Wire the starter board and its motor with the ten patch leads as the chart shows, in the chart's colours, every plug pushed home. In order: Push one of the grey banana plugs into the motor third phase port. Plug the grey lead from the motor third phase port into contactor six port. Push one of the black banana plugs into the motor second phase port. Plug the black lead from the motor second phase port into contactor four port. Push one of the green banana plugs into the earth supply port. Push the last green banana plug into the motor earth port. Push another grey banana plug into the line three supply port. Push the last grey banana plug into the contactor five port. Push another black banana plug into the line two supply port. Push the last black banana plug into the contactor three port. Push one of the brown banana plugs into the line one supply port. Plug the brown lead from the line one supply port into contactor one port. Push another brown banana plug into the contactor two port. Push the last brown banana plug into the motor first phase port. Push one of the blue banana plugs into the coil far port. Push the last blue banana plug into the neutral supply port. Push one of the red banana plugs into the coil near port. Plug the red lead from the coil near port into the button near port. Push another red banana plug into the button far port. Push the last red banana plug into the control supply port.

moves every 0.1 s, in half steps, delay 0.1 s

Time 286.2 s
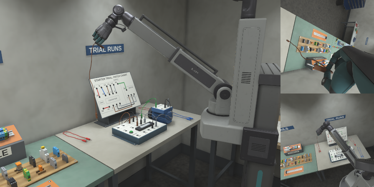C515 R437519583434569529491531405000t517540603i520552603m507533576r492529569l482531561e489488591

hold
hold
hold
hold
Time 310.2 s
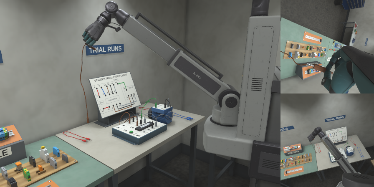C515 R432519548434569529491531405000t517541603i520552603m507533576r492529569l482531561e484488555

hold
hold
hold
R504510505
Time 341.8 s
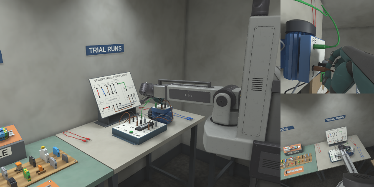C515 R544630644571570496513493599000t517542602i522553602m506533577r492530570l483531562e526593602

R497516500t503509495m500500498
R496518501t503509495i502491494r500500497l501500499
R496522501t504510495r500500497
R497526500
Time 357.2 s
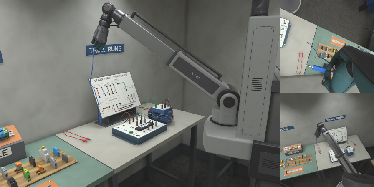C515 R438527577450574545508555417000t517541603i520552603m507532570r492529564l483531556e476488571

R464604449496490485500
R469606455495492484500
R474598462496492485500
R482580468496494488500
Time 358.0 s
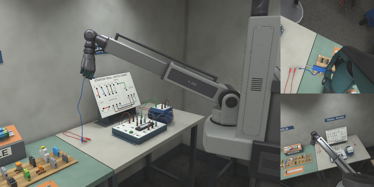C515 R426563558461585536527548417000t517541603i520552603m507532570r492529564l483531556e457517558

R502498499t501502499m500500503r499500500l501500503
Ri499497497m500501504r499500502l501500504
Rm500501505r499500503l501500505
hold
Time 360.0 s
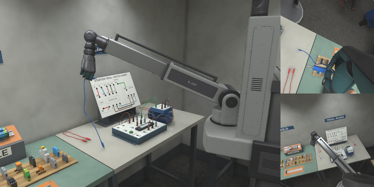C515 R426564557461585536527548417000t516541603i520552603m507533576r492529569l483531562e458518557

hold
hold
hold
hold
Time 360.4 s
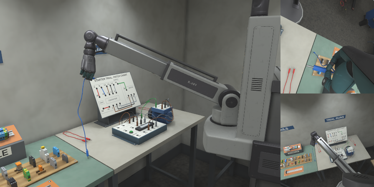C515 R426564557461585536527548417000t516541603i520552603m507533576r492529569l483531562e458518557

hold
hold
hold
hold
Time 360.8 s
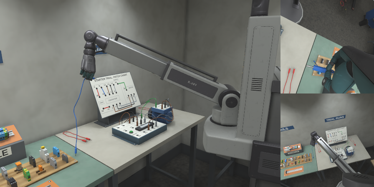C515 R426564557461585536527548417000t516541603i520552603m507533576r492529569l483531562e458518557

hold
hold
hold
hold
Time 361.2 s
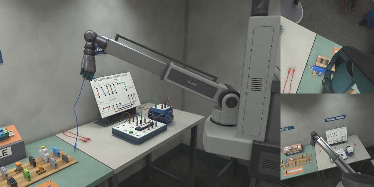C515 R426564557461585536527548417000t516541603i520552603m507533576r492529569l483531562e458518557

hold
hold
hold
hold
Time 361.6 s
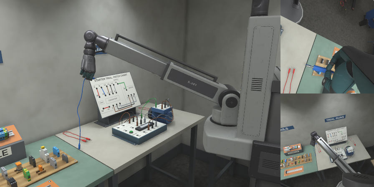C515 R426564557461585536527548417000t516541603i520552603m507533576r492529569l483531562e458518557

hold
hold
hold
hold
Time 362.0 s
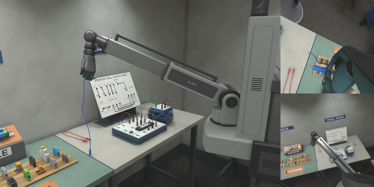C515 R426564557461585536527548417000t516541603i520552603m507533576r492529569l483531562e458518557

hold
hold
hold
hold
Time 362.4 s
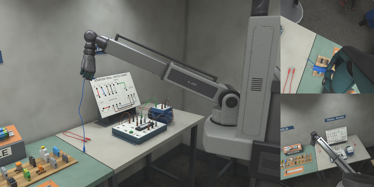C515 R426564557461585536527548417000t516541603i520552603m507533576r492529569l483531562e458518557

hold
hold
hold
hold
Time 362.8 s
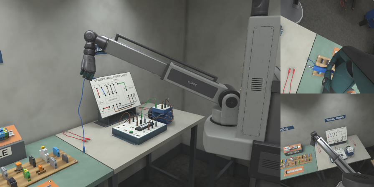C515 R426564557461585536527548417000t516541603i520552603m507533576r492529569l483531562e458518557

hold
hold
hold
hold
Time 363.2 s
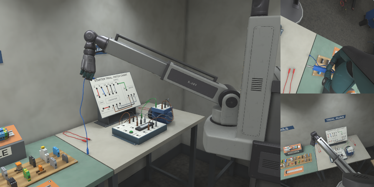C515 R426564557461585536527548417000t516541603i520552603m507533576r492529569l483531562e458518557

hold
hold
hold
hold
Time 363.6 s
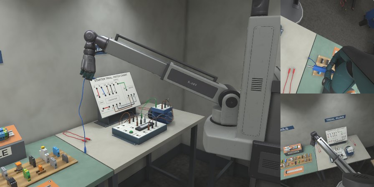C515 R426564557461585536527548417000t516541603i520552603m507533576r492529569l483531562e458518557

hold
hold
hold
hold
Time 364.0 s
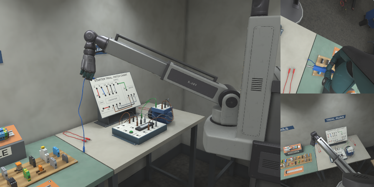C515 R426564557461585536527548417000t516541603i520552603m507533576r492529569l483531562e458518557

hold
hold
hold
hold
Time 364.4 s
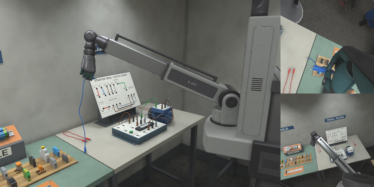C515 R426564557461585536527548417000t516541603i520552603m507533576r492529569l483531562e458518557

hold
R500490503
R500478503500498503500
R500466500501498504500
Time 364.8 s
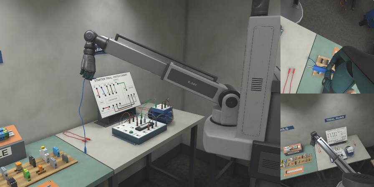C515 R426563557461585536527548417000t516541603i520552603m507533576r492529569l483531562e458517557

R500456500502500506500
R501444504501500507500
R503438507500500510500
R513440513500502510500
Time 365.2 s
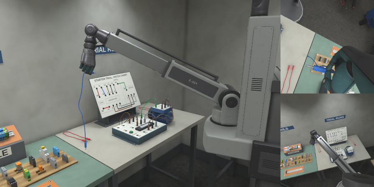C515 R426554557457583536526550417000t516541603i520552603m507533576r492529569l483531562e459509557

R521448519502504509500
R530464527502504506500i501496497m500500499l501500500
R536482535501506504500t502504499i501495497m500500498r500500497l501500499
R540502537500506503500t502503499i501496497m500500497
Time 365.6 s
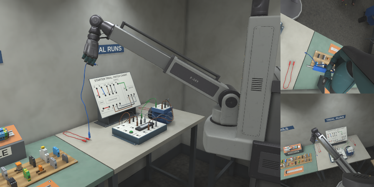C515 R430543561453579538521552417000t516541603i520552603m507533576r492529569l483531561e466500559

R540518537500506500500t502502500i501497498m500500499
R538534534500506497500m500500501r499500499l501500501
R531546529499506496500r499500500
R524556524499506493500t501502499l500500502
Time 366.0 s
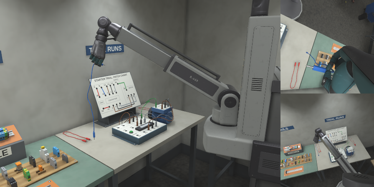C515 R439546568454579540517552416000t517541603i520552603m507533575r492529567l483531560e475504565

R519560518498504491500m500500501
R516556513498502491500
R512548511497502493500t501503499i500496497
R508536509498502494500t501502499
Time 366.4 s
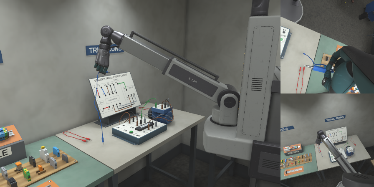C515 R443558571459582540517550415000t517541603i521552603m507533576r492529568l482531561e477514568

R505524506
R504514505
R501504504499500498500
hold
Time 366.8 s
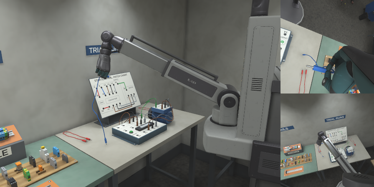C515 R445564572462583540518549415000t516540603i520552603m507533576r492529568l482531561e477519569

hold
hold
hold
hold
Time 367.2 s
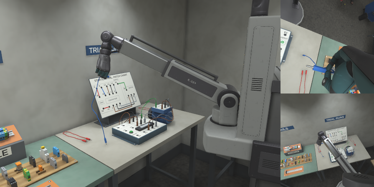C515 R445564572462584540518549415000t516540603i520552603m507533576r492529568l482531561e477519569

hold
hold
hold
hold
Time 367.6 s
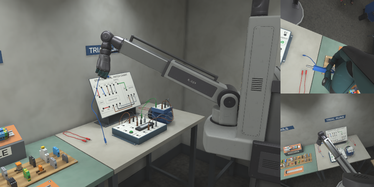C515 R445564572462584540518549415000t516540603i520552603m507533576r492529568l482531561e477519569

hold
hold
R510482512501502502500
R524466527503506503500
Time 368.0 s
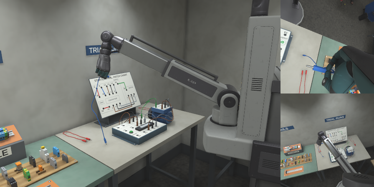C515 R445564572462584540518549415000t516540603i520552603m507533576r492529568l482531561e477519569

R545482546503522510500
R561508559505538519500
R564526564507550525500t502503499
R561532559508558529500t502504499m500500499r500500498
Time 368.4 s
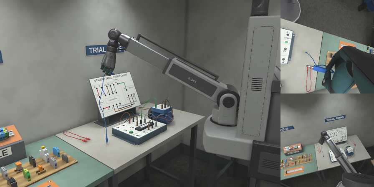C515 R453561581463579548501552414000t516540603i520552603m507533576r492529568l482531561e489518573

R554538554510560531500i501495497m500500498r500500497l501500499
R551544554510562531500t502505498i501495496m500500496r500500496l501500498
R544550552510560531500i501494496l501500497
R540556550512560531500t502506497m500500497r500500496
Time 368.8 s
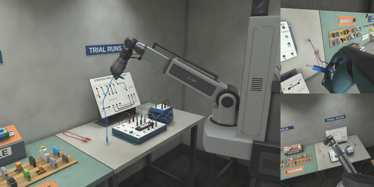C515 R466569594472568567453551428000t516541603i520552603m507533574r492529567l482531560e510530573

R536564545512562531500i501494495m500499498
R530570540510562531500
R523574535510560531500m500500499l501500500
R520580531511560530500m500500499
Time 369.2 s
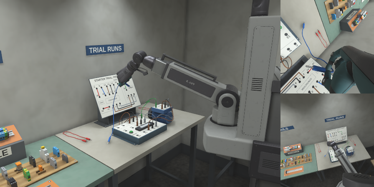C515 R475582604491558581417540462000t517541603i521552602m507532571r492529564l482531557e522548567

R517582525511560530500
R518584522511560530500
R518586516510560531500
R520586515510562531500
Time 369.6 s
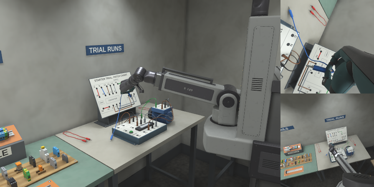C515 R480599610516553583402521505000t517541603i520552602m507532570r492529564l483530557e522568561

R521586514511562530500
R521588514511562530500
R523588512510562531500
R523588512511560530500
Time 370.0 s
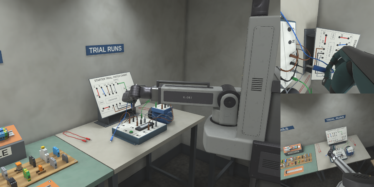C515 R486617613539554574413497549000t517541603i520552602m507532570r492529564l483530557e516588557

R519588511509550524500
R515588509507538518500
R509578505503522510500
R504560502
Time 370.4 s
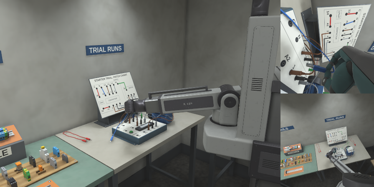C515 R491636614554558561438478575000t517541603i520552602m507532570r492529564l483530557e508606557

R502534499498502501500
R500512500t502505498i501495496
Rt502504499i501495497
Rt501502500i500497498m500500501l501500501
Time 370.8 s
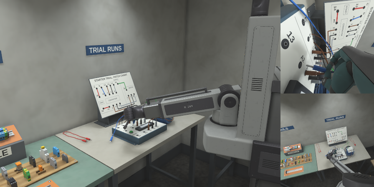C515 R492644614554559559442476578000t517541603i520552602m507532570r492529564l483530557e507613558

Ri500497498m500500503r499500501l501500503
Rm500501504r499500502l501501504
R498500501m499501504r500500503
Rm499501503l501501503
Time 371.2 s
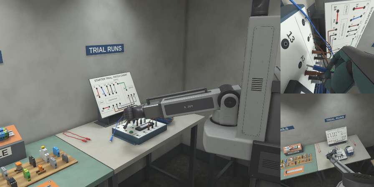C515 R492644614554560559441477578000t516541603i520552603m507532572r492529565l483530558e507613558

hold
Rm500500502l501500502
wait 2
R500508503497500500500
R501514502496502501500
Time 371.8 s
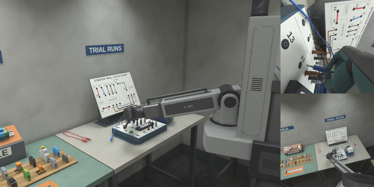C515 R492644614554560559441477578000t516541603i520552603m507533576r492529568l483531561e507613558

R501516502
R500514500
R498510501
R498506501
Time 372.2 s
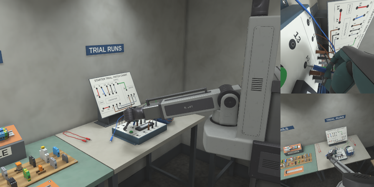C515 R492647614555561557442478579000t516541603i520552603m507533576r492529568l483531561e507614558

R498506501
R498506501
R495500497495500504500
R491496492492500506500
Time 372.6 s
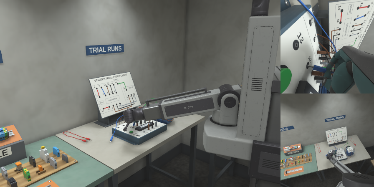C515 R492649614555561557442478579000t516541603i520552603m507533576r492529568l483531561e506616558

R487498490492500506500
R487500490493500508500
R487504490492500509500
R490510490491500508500t502503499i501495497m500500499l501500500
